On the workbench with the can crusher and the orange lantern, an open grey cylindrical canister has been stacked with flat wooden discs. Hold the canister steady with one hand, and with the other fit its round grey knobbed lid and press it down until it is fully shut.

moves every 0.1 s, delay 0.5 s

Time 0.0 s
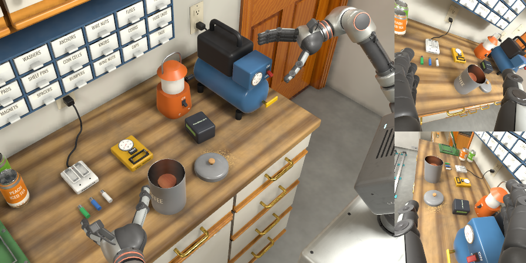C547 R556698510412532464453462580126t500425645i523574647m500574647r477574647e660731486 L454705381472529592581457539126t500576645i523426647m500426647r477426647e473740262

hold
Ri500503499r500503499
Ri500511495r500511495
Ri500517491r500517491
Ri500521487r500521487
Ri500516489r500516489
Ri500511492r500511492
Ri500507495r500507495
Ri500505496r500505496
Rt500501500
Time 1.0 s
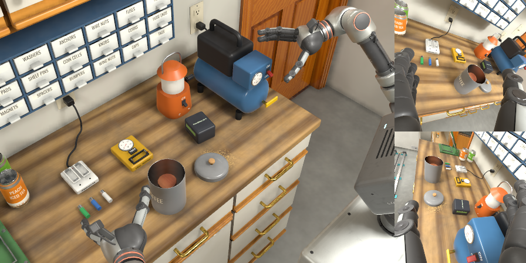C547 R556698510412532464453462580126t500425645i523589639m500574647r477589639e660731486 L454705381472529592581457539126t500576645i523426647m500426647r477426647e473740262

R498502496499502499500t500506500m500494500 L501502501500501501500
R495505491498505497500t500512500m500489500 L504506503500502502500
R491510484497509494500t500511500m500489500 L507512505500504503500
R487513478496512493500t500510499m500490499 L508516507500505504500
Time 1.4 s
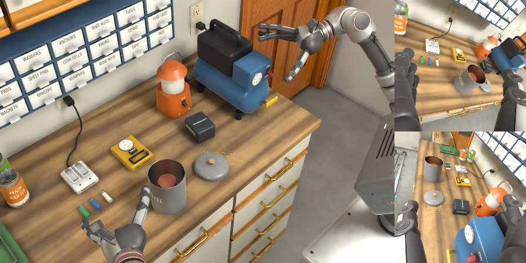C547 R556698510412532464453462580126t500424645i523602630m500574647r477602630e660731486 L454705381472529592581457539126t500576645i523426647m500426647r477426647e473740262

R485516474495514492500t500507499m500489499 L509518508500506505500
R484517473495514491500t500506500m500489500 L510519509500506505500
R484517473495514491500t500506500m500488500 L509519510500506505500
R484517474495514492500t500507500m500487500 L509519511500506505500
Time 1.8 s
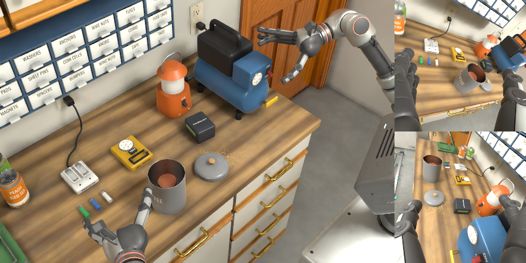C547 R554700507412534468456465583115t500433646i523600632m500565647r477600632e661731485 L456707382473528592583458537126t500576645i523426647m500426647r477426647e474741262

R484518475495514492500t500508500m500488500 L509519511500506505500
R484518475495514491500t500509500m500488500 L508518510500506505500
R483518476495515491500t500509500m500488500 L508518511500507505500
R483519477495515491500t500509500m500488500 L508519511500507505500
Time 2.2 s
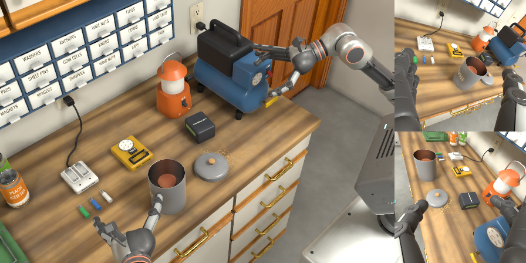C547 R548707496412544483471476593093t500441645i523600632m500552647r477600632e667730484 L460715386479526594589465529126t500576645i523426647m500426647r477426647e478746263

R483519477495514491500t500509500m500490500 L507519512500506505500
R483520477495514491500t500509500m500495500 L507518512500506505500
R483520478495515491500t500510500m500497500 L507517513500506505500
R482521479495515491500t500511500m500498500 L506518513500506505500
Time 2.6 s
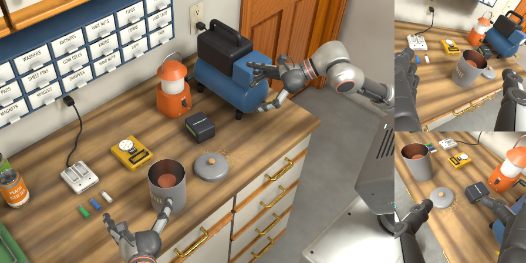C547 R541715486416555498489486598070t500449645i523600632m500537647r477600632e662732485 L464723390486525596594472521126t500576645i523426647m500426647r477426647e481750263

R482522480495514491500t500512500 L506518513500506505500
R482523482495514491500t500503499i500503498m500493499r500503498 L505518513500506506500
R482524483495514491500t500512497i500500499m500480494r500500499 L505517514500506506500
R482525485495514491500t500504500i500502498m500501500r500502498 L505517515500507505500
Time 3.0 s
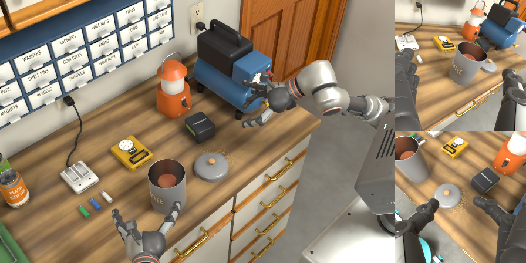C547 R533725475427567513513495599049t500460645i523600632m500527647r477600632e641739486 L468732397494524597597480511126t500576645i523426647m500426647r477426647e482754266

R482527488495514491500i500502498r500502498 L504516515500507505500
R482528491495515491500 L503516515500506505500
R485526495496513492500 L503515515500505504500
R488523498496511493500 L502513513500505504500
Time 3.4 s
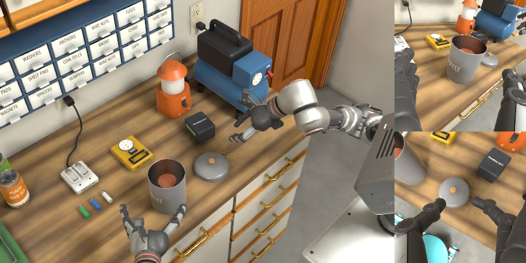C547 R526734468438576521531499595036t500469645i523601631m500522646r477601631e626742484 L470739402500524597599488503126t500576645i523426647m500426647r477426647e482756269

R491518501497509495500 L502509510500504503500
R494513502498506496500 L501506507500502502500
R497508501499503498500 L501504504500501501500
hold
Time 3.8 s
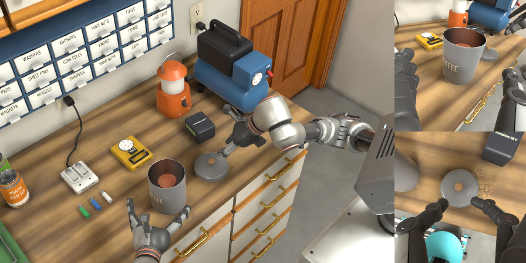C547 R518746463454585526551501586034t500473645i523602629m500524646r477602629e609746479 L472746409508524597600496493126t500576645i523426647m500426647r477426647e482760275

hold
R499501501500500500500 L500501501
R496507502 L501507510
R494513504 L502513521
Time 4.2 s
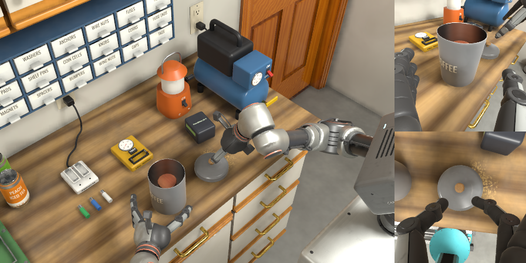C547 R515754464464589528561500579035t500472645i523602629m500525646r477602629e602748474 L473750413512524596599500488126t500576645i523426647m500426647r477426647e482763280

R492519506 L503514531
R491521507t500503500m500498500e504504499 L504512535
R493518505t500506500m500496500e503502500 L504509530
R495513504m500496500 L503507522t500497500i500503500m500503500r500503500
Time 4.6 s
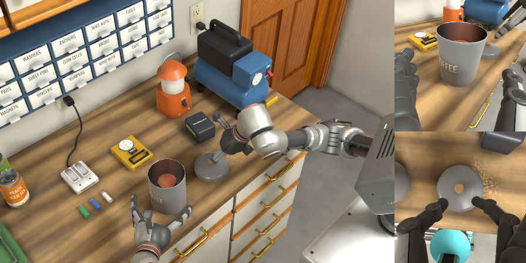C547 R514754464464589528561500579035t500472645i523602629m500525646r477602629e602748474 L473751413512524596599500488126t500576645i523426647m500426647r477426647e482763280

R497508502t500506500m500496500 L502505516t500491500i500509500m500509500r500509500
R498505501t500506500m500496500 L502503513t500488500i500512500m500512500r500512500
Rt500506500m500496500 L501502511t500489500i500511500m500511500r500511500
Rt500506500m500496500 L501502509t500492500i500504500m500504500r500504500
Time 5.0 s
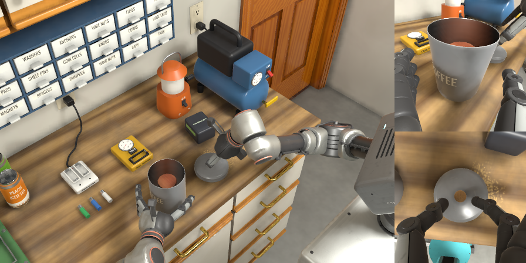C547 R511763466464589528561500579033t500474645i523602629m500524646r477602629e603750473 L474756427512524596599500488126t500576645i523426647m500426647r477426647e482768292

Rt500506500m500496500 L500502506t500495500i500504500m500504500r500504500
R500500500t500505498m500493498 L500501503t500499501
Rt500515493i500496504m500477490r500496504 L500500502t500487502i500509501m500509501r500509501
Rt500525486i500494505m500463478r500494505 L500500502t500475502i500514501m500515501r500515501
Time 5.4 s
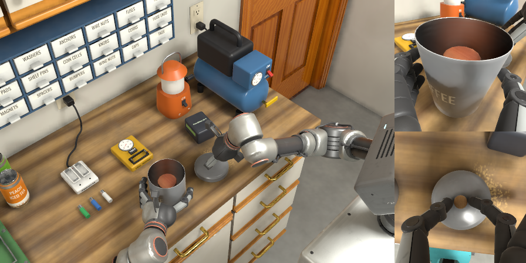C547 R510766467464589528561500579020t500481645i523602629m500519646r477602629e604751473 L475758434512524596599500488108t500564645i523438647m500438647r477438647e483771301

Rt500527485i500494505m500460475r500494505 Lt500474501i500514501
Rt500527485i500494505m500460475r500494505 Lt500475500i500515501m500515501r500516501
Ri500494505r500494505 Lt500479500i500513500m500513500r500514500
Ri500493505r500493505 Lt500484500i500511500m500511500r500512500
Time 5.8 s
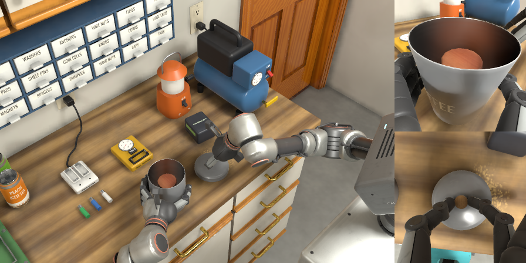C547 R510766467464589528561500579016t500484645i523602629m500518647r477602629e604751473 L476759436512524596599500488102t500561646i523442647m500442647r477441647e483771302

R500498500 Lt500489500i500508500m500508500r500508500
R500489500500498500500 Lt500492501i500505501m500505501r500506501
R500477500500496500500i500496502r500496502 Lt500495501i500503500m500503500r500504500
R500462500500493500500i500495503r500495503 Lt500496501i500502500m500502500r500503500
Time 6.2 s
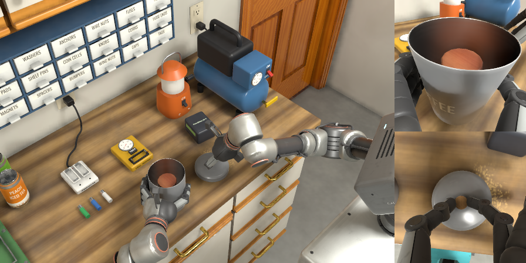C547 R510766467464589528561500579013t500485644i523595636m500516646r477595636e604751473 L476759437512524596599500488098t500559646i523444647m500443647r477443647e483771303

R499451499500491500500e487474511 L500500500t500498501i500501500m500502500r500502500
R497447497500491500500i500495503r500495503e487463516 Lt500499500m500501500
R494448494500491500500e489450522 Lr500501500
R486453488500490499500e486443520 Lt500499500i500501500
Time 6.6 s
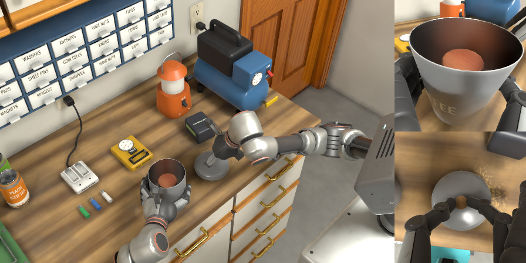C547 R510763467464589527559500581013t500486644i523589640m500516646r477589640e604750473 L476759437512524596599500488099t500561645i523444647m500444647r477444647e483771303

R478461480500490499500e480449510 Lt500499500
R469475472500490500500e471468495 L500500500
R464489467500490500500e466484485 Lt500500501m500501500
R462498464500491500500
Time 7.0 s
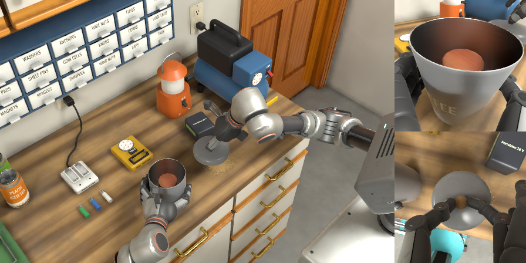C547 R509742466460589523549500587013t500486644i523583643m500516646r477583643e599739478 L476759437512524596599500488101t500562645i523444647m500443646r477443646e483771303

R462502465500491500500 Li500500501
R467503470500492501500 Lt500499500
R473503475500493501500
R480503481500495501500 Lt500497500i500501499
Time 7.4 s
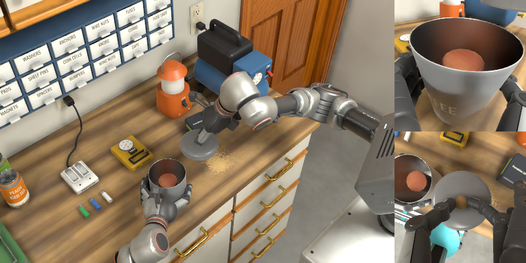C547 R498728456458589517535499594013t500486644i523582644m500516646r477582644e590719482 L476759437512524596599500488102t500563645i523444646m500443646r477443646e483771303

R486503487500496501500 Lt500496501i500502500
R493502493
R498500498 Lt500496500i500503500m500502500r500503500
Lt500497500
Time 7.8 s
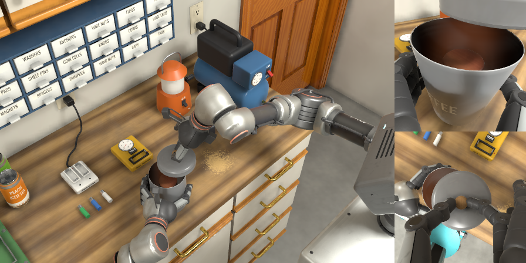C547 R482729442457590512523498597013t500486644i523582644m500516646r477582644e575716473 L476759437512524596599500488102t500564645i523443647m500444646r477443646e483771303

Li500502500
Lt500498500r500502500
R500503499501500500500
R501505498502500500500
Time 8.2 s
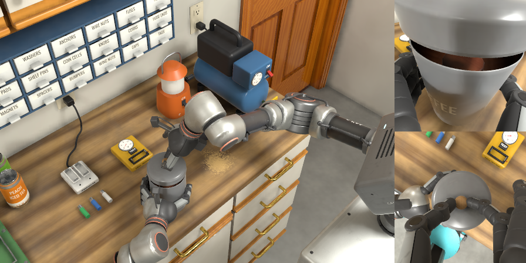C547 R477730437456589509518498598013t500486644i523582644m500516646r477582644e570716469 L476759437512524596599500488101t500562645i523444647m500443646r477443646e483771303

R501507498e501500501
R500508500
R500509501 Lt500498501
R500510500
R500511500
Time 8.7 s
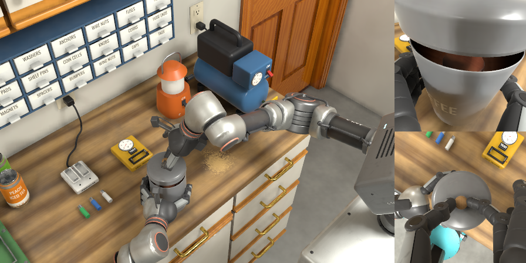C547 R477730437456589510518498598013t500486644i523582644m500516646r477582644e570716468 L476759437512524596599500488101t500563645i523444647m500444646r477444646e483771303

R500511500
R500512500
R500516501
R500516501
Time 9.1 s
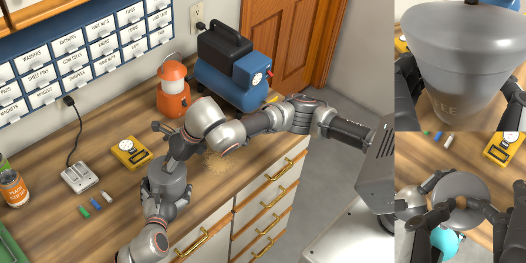C547 R477734437456589511518497598013t500486644i523582644m500516646r477582644e571718469 L476759437512524596599500488101t500563645i523444647m500444646r477444646e483771303

Lr500502501
R499516502 L499501501
hold
R499515502t500520491m500467484
